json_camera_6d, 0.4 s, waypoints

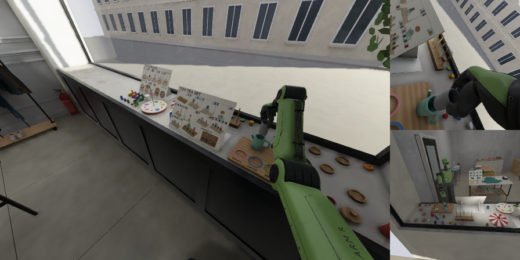R 367 -39 665, 21 75 62, 1 -64 77, 36, tips 15 20 124, 24 72 126, 6 71 125, -10 43 56. Base. Camera 599, 0 -77 -64
{"arm": {"position": [0.367, -0.039, 0.665], "rotation": [-0.977, 0.160, 0.140, 0.006, -0.639, 0.769], "gripper": 0.036, "thumb": [0.015, 0.020, 0.124], "index": [0.024, 0.072, 0.126], "middle": [0.006, 0.071, 0.125], "ring": [-0.010, 0.043, 0.056]}, "base": [0.000, 0.000, 0.000]}

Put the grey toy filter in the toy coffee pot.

{"arm": {"position": [0.369, -0.025, 0.677], "rotation": [-0.977, 0.160, 0.143, 0.008, -0.639, 0.769], "gripper": 0.022, "thumb": [0.016, 0.032, 0.122], "index": [0.023, 0.064, 0.124], "middle": [0.006, 0.066, 0.123], "ring": [-0.010, 0.043, 0.056]}, "base": [0.000, 0.000, 0.000]}
